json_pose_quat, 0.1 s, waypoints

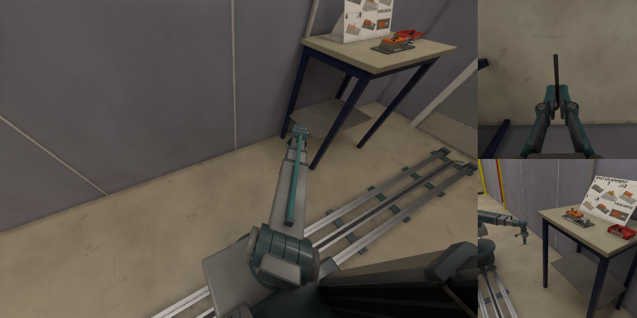R 465 -417 369, 0 -1 -100, -1 100 -1, 5. Base. Camera 24 137 1140, 58 -27 -77, -43 -90 0
{"arm": {"position": [0.465, -0.417, 0.369], "rotation": [0.000, 0.003, -1.000, 0.006], "gripper": 0.005}, "base": [0.000, 0.000, 0.000]}

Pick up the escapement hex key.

{"arm": {"position": [0.465, -0.417, 0.399], "rotation": [-0.001, 0.001, -1.000, 0.006], "gripper": 0.006}, "base": [0.000, 0.001, 0.000]}
